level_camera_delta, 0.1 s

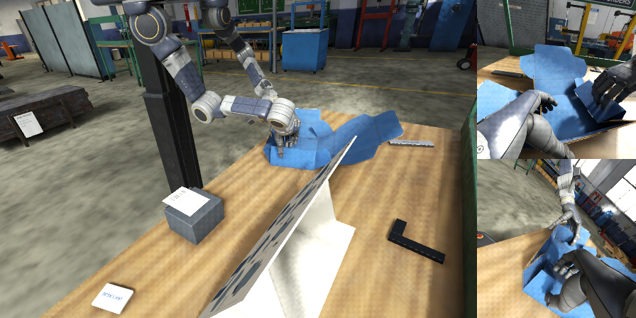R 126 461 786, 3 100 9, 30 -9 95, 45, tips 15 18 125, 21 77 125, 4 79 125, -13 76 122, -28 78 109. L 160 462 959, -17 71 -68, -95 7 30, 89, tips 15 10 124, 21 -96 126, 4 -92 125, -12 -92 121, -27 -92 108. Base. Camera 521, -4 53 85, 100 8 0

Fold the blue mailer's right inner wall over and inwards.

R499512496487501504498t500504500i500502500m500502500r500495500l500495500 L500501500500500501498t500498501i500500500m500500500r499501500l500501500 B500500500
